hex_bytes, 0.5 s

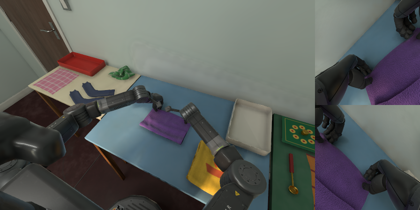R 128 709 512, 0 100 0, 29 0 96, 14, tips 15 31 125, 21 60 126, 4 60 125, -13 60 122, -28 62 109. L -35 709 605, 0 100 -1, -63 -1 -78, 12, tips 14 -33 125, 21 -60 126, 4 -60 126, -13 -60 122, -28 -61 109. Base. Camera 725, -4 74 67, 100 5 0

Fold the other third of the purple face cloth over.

8047E0802800800800FFF7FF85E8008017897F88007907F77FF79980180779880180682480A800800800FFF7F97D280380287C7EF80087D7F77FF8808027FC8617FC800800800
